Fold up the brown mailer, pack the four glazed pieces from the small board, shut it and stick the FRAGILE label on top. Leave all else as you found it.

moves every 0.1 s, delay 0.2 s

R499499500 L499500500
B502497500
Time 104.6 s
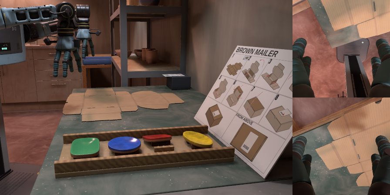C514 R423536501500600500518500598112t519434631i519566631m481566631r481434631e355491469 L417528599500600500482500402112t519566631i519434631m481434631r481566631e387484668

B506491499
B512482497
B518472495
B523463494
L499499497 B528456493
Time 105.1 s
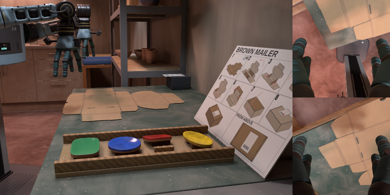C514 R425535496500600500518500598112t519434631i519566631m481566631r481434631e356491465 L420528593500600499482499402112t519566631i519434631m481434631r481566631e389484664

B532450492
B534446492
R499500500 B536444491
B537443491
B537443491
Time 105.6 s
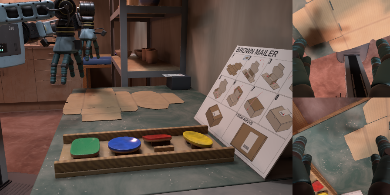C514 R434536464500600500521500598112t519434631i519566631m481566631r481434631e363491438 L431528562500600500479500402112t519566631i519434631m481434631r481566631e402484636

B535444491
B532448492
B529454493
B525461494
B521468495
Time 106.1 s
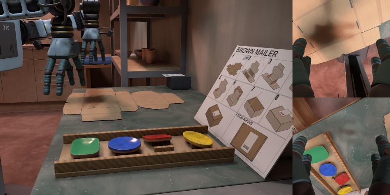C514 R443536427500600500524500597112t519434631i519566631m481566631r481434631e372491403 L443528525500600500476500403112t519566631i519434631m481434631r481566631e417484600

B515477496
B509486497
hold
hold
hold
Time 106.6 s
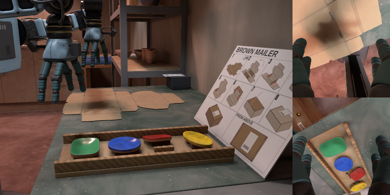C514 R447536411500600500525500597112t519434631i519566631m481566631r481434631e376491385 L449528508500600500475500403112t519566631i519434631m481434631r481566631e424484582

hold
hold
L500500499
hold
hold
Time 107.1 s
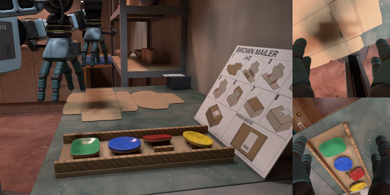C514 R447536412500600500525500597112t519434631i519566631m481566631r481434631e376491385 L449528509500600500475500403112t519566631i519434631m481434631r481566631e424484581

Lt500501500i500499500m500499500r500501500
Lt500506497i500494497m500494497r500506497
Lt500516491i500484491m500484491r500516491
Lt500523485i500476485m500476485r500523485
Lt500521485i500477484m500477484r500522484
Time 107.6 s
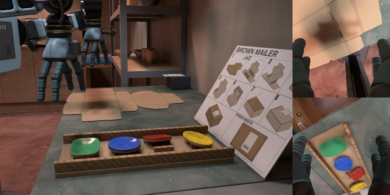C514 R447536412500600500525500597112t519434631i519566631m481566631r481434631e376491385 L449528509500600500475500403112t519570629i519431630m481431630r481569630e424484581

Lt500513490r500515489
Lt500506495
Lr500504497
Li500499499m500499499
Rt500499500i500501500m500501500r500499500
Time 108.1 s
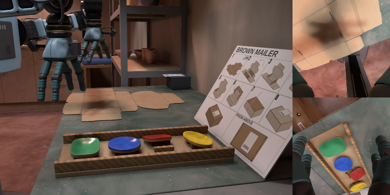C514 R447536412500600500525500597112t519434631i519566631m481566631r481434631e376491385 L449528509500600500475500403112t519594614i519406613m481406613r481594613e424484581

Rt500493497i500507497m500507497r500493497
Rt500484491i500516491m500516491r500484491
Rt500477485i500524485m500524485r500476485
Rt500479485i500522484m500522484r500478484
hold
Rt500494495
Ri500503497m500503497r500497497
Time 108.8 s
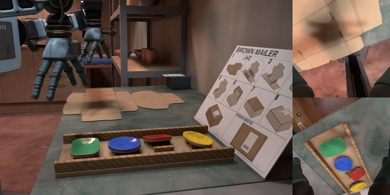C514 R447536412500600500525500597112t519411618i519587619m481587619r481413619e376491385 L449528509500600500475500403112t519594613i519406613m481406613r481595613e424484581

hold
R502501507500499498500t500510507i500491506m500491506r500509506 L496502507500499501500t500491507i500509507m500509507r500490507
R510506525500496493500t500514509i500487508m500487508r500513508 L487509527500496503500t500487509i500513509m500513509r500486509
R518512546499493488500t500513508i500487508m500487508r500513508 L477517549500493506500t500487508i500513508m500513508r500488507
R524515561499490485500t500512508i500489507m500489507r500511507 L469523565500490507500t500490506i500511507m500511507r500489507
R527516569499489483500t500512507i500488507m500488507r500512507e521507519 L466526573500489509500t500491506i500511507m500511507r500489507
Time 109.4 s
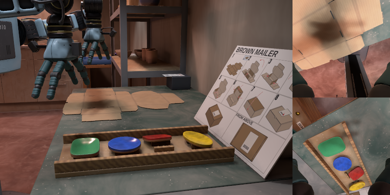C514 R448536413502600500524499597112t519414619i519585620m481585620r481415620e376492385 L448528511499600500476500403112t519586619i519412618m481412618r481587618e423484583

R528518571500489482500t500512508i500488507m500488507r500512507e523508522 L464527575501489509500t500487508i500510507m500510507r500488508
R528518570500489481500t500512505i500488505m500488505r500512505e523507524 L464527575501489510500t500487506i500514507m500514507r500487507
R528518570500489481500t500511503i500489503m500489503r500511503e525510528 L464526574501489510500t500486504i500514505m500514505r500487505
R528518570500489481500t500511501i500489501m500489501r500511501e525510531 L464526574501488510500t500489501i500513503m500513503r500488502
R528519571500488481500t500513500i500487500m500487500r500513500e525512534 L464526574501488509500t500487500i500511501m500511501r500488501
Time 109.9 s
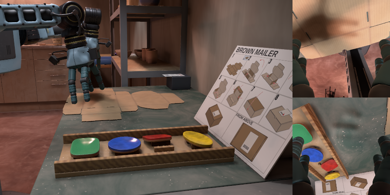C514 R459543438523597500511497599112t519432630i519567630m481567630r481432630e384494393 L435538538489599499489498401112t519568630i519428628m481428628r481571629e406493606

R529519570500488481500t500512500i500488500m500488500r500512500e525512537 L463527574501489509500t500489500i500513500m500513500r500488500
R529519570500488481500t500512500i500488500m500488500r500512500 L463527574501489509500t500488500i500512500m500512500r500488500
R528519569500489481500t500512500i500488500m500488500r500512500 L463527574501489509500t500488500i500512500m500512500r500489500
R528520568500489481500t500512500i500488500m500488500r500512500 L464527574502489510500t500488500i500512500m500512500r500489500e433510506
R526523563500490482500t500512500i500488500m500488500r500512500 L466530569502490509500t500488500i500512500m500512500r500488500e442501502
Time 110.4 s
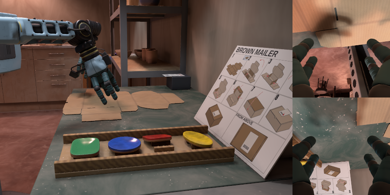C514 R471550466545589505495497600082t519451631i519550631m481550631r481450631e394498406 L422549567477597496505497400085t519549631i519448631m481448631r481552631e378500620

R520531550500491485500t500502500i500497500m500497500r500503500 L472537556501492507500t500495500i500512500m500512500r500489500e459494499
R514535535501494489500t500512499i500481498m500481498r500519498 L479540540501494505500t500496500i500505500m500505500r500495500
R507527519t500503500i500495500m500495500r500505500 L488530523t500498500i500505500m500505500r500495500
R503516508t500513498i500482497m500482497r500518497
R500506502500499498500t500497500i500504500m500504500r500496500 Lt500492498i500512498m500512498r500488498
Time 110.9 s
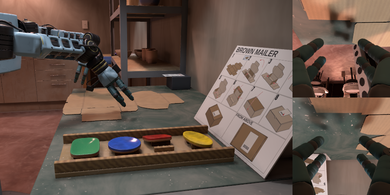C514 R480560488561578511482500598054t519465631i519535631m481535631r481465631e400506422 L410562591468594492518498402056t519535631i519464631m481464631r481537631e356501621

L498501501501500500500t500499500i500502500m500502500r500498500
Rt500494501i500508501m500508501r500492501
hold
hold
Lt500501500
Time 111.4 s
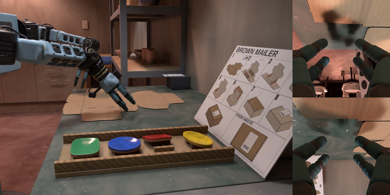C514 R481564491563576512481500598048t519468631i519532631m481532631r481468631e400508424 L409566594467594493520500402046t519531631i519469631m481469631r481532631e355500621

R498499498 L499499499
hold
hold
L499499499
hold
hold
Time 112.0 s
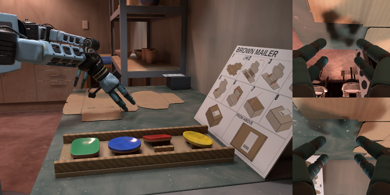C514 R481564490563576512481500598049t519467631i519533631m481533631r481467631e400508424 L409566594466594493520500402050t519533631i519467631m481467631r481533631e355500621

R500506498 L500507497
R501513496 L500513496
R501516496 L500516496
R500514497 L500514497
R499511499 L500511498
R499509499 L499508499
L499505499
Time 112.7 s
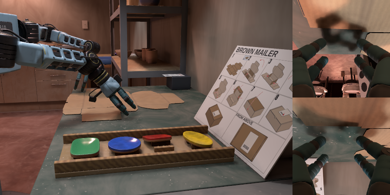C514 R482569490563576512481500598049t519467631i519533631m481533631r481467631e400511424 L409570593466594493519500402050t519533631i519467631m481467631r481533631e357499621

L499504500
L499504500
hold
hold
R490502494e498497490 L492503493e495503501
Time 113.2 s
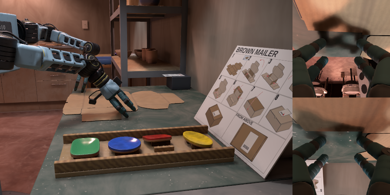C514 R482570489564576513481500598049t518467631i519533631m481533631r481467631e399512425 L409571593467594493520500402050t518533631i519467631m481467631r481533631e358499621

R481501489e495495479 L485501487
R474500484e493494472 L478500480
R471499482t501499500i500500501 L475499478
R478499486 L481499483
R486500492 L489499490t500503501
Lt500504501
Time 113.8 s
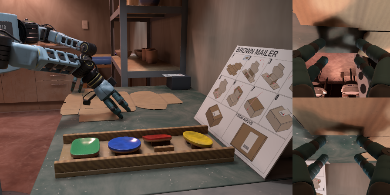C514 R476570486564576512481500598049t518467631i519533631m481533631r481467631e398510418 L405571588467594494520500402049t519531631i519466631m481467631r481533631e354500621

hold
Rt499500500i500503500
Lt500505500
R498497499t500498500i500506500m500502500r500498500 L499498498
R498482500500501501500t500498500i500507500 L500486498500500499500
R496467501502504502500i500508500m500502500r500498500 L504474495500500498500t500505500
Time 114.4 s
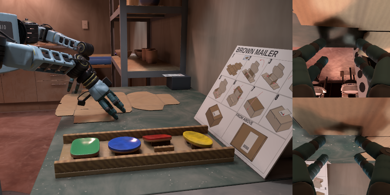C514 R473570484564576512481500598048t518467631i519531631m481533631r481467631e397510415 L402571586467594493520500402048t519531631i519467631m481467631r481533631e353500621

R484464506506512504500i500503500 L518474487501500495500t500502500
R469473513511520506500i500499500 L535483477502500491500t500498500
R458486519514526507500 L549493469502500489500t500497500
R452496521516529509500e503506510 L556499464502500487500
R450500522516531509500 L558501462502500487500
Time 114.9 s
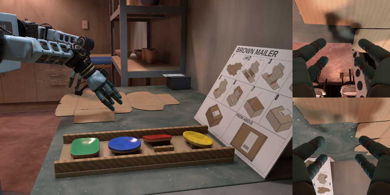C514 R469561485562578510490495599056t519465631i519537631m481535631r481465631e397506414 L406564583471595494520500402053t518536631i519467631m481467631r481533631e356500621

R448501522516531510500 L558502461502501486500
R448502523516532510500 L559503461503501485500
R448502522517532510500 L558504462502500485500
R448503523517532509500 L552507466502500487500
R448503522517531509500 L542511472501500489500
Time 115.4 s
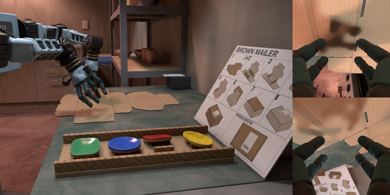C514 R450560494555584504531475592054t519465631i519536631m481535631r481465631e398510418 L429565569487599498519500402051t518534631i519467631m481467631r481533631e379500620

R448503522516531509500 L527515481501500492500
R448502522516531510500e498522520 L514517489
R449502522516531510500e497522521 L505515496
R449502522517531510500e495523521 L501512499
R449502522517531509500e495522521 L500510499
